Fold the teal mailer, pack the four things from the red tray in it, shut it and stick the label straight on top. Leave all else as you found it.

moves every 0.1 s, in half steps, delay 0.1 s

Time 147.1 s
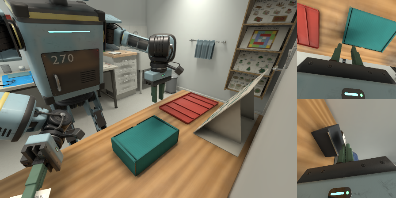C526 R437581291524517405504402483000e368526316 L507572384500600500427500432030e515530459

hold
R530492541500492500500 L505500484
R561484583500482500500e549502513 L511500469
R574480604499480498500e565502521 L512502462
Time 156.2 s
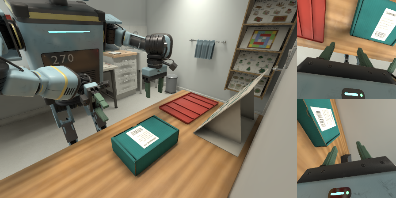C526 R460571357566527430519404480060e398527330 L504572398500600500427500432070e518530472

done
